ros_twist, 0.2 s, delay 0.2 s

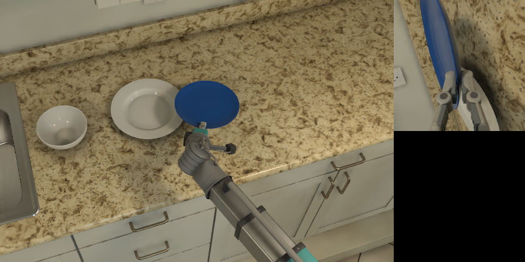R 179 -795 92, -42 -77 -49, 23 43 -87, 4. Camera 521 0 1334, -21 -52 -82, -94 33 3

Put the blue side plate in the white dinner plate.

twist: {linear: {x: 0.187, y: -0.116, z: -0.012}, angular: {x: 0.10, y: -0.01, z: 0.57}}
gripper: {position: 0.000}
